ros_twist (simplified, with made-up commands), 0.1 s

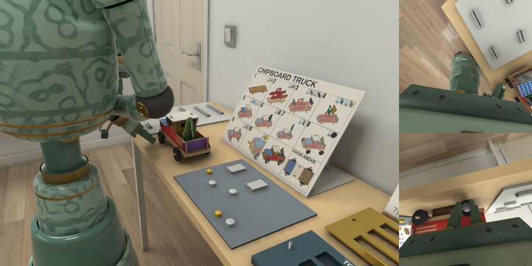R 301 -18 31, 64 -28 -71, 40 92 0, 19. L 333 191 145, 0 2 -100, 34 -94 -2, 0. Base. Camera -312 -755 450, 71 59 -39, 64 -77 0

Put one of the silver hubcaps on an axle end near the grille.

right_twist: {linear: {x: 0.023, y: -0.008, z: -0.013}, angular: {x: 0.06, y: 0.06, z: 0.00}}
right_gripper: {position: 0.000}
left_twist: {linear: {x: 0.000, y: 0.000, z: 0.000}, angular: {x: 0.00, y: 0.00, z: 0.00}}
left_gripper: {position: 0.000}
cmd_vel: {linear: {x: 0.000, y: 0.000}, angular: {z: 0.00}}
